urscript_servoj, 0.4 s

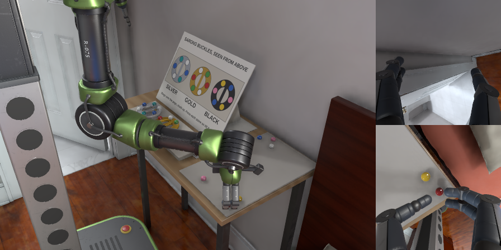R joints 46 -11 102 38 -104 75, 327 -383 28, 0 0 -100, -45 -89 0, 22, tips 0 -20 130, 12 19 130, -12 19 131. L joints 57 28 89 9 -107 12, 452 761 259, 41 63 -66, -16 -66 -73, 126, tips 0 75 145, 12 -74 147, -12 -74 147. Torso joints 694. Base. Camera -102 -991 749, 38 75 -54, 89 -45 -1
servoj([0.8107, -0.1859, 1.7827, 0.6685, -1.8117, 1.3159]) # right
rq_move(211) # right
set_thumb([0.000, -0.020, 0.130]) # right
set_index([0.012, 0.019, 0.130]) # right
set_middle([-0.012, 0.019, 0.131]) # right
servoj([0.9973, 0.4850, 1.5450, 0.1590, -1.8619, 0.2146]) # left
rq_move(0) # left
set_thumb([0.000, 0.075, 0.145]) # left
set_index([0.012, -0.074, 0.147]) # left
set_middle([-0.012, -0.074, 0.147]) # left
set_torso([0.694])
set_base([0.000, 0.000, 0.0000])

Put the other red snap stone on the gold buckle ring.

servoj([0.8124, -0.1818, 1.7333, 0.6619, -1.7774, 1.2862]) # right
rq_move(214) # right
set_thumb([0.000, -0.018, 0.130]) # right
set_index([0.012, 0.017, 0.130]) # right
set_middle([-0.012, 0.017, 0.131]) # right
set_base([0.000, 0.000, -0.0001])
